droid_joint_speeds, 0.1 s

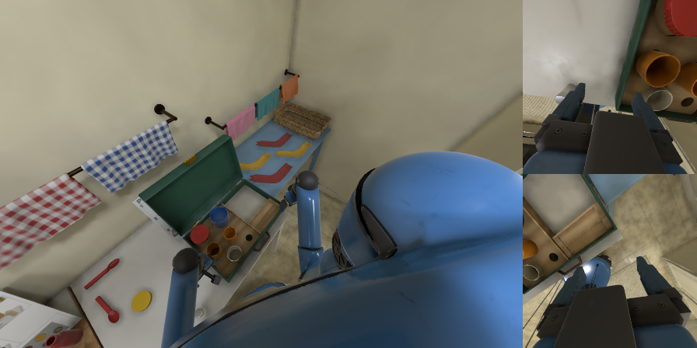R joints 28 -6 128 5 -112 -26, 398 -353 217, 17 0 -99, 0 -100 0, 94. L joints -26 -14 117 0 -102 50, 345 96 118, 0 -1 -100, 40 -92 1, 87. Torso joints 785. Base. Head -29 51. Camera 132 -37 925, 53 -31 -79, -49 -87 1

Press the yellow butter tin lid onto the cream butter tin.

[0.00, 0.00, 0.00, 0.00, 0.00, 0.00, 0.00, 0.76, -0.19, 0.13, 0.02, 0.06, -0.75, 0.08, 0.000, 0.000, 0.000, 0.00, 0.00, 0.00]
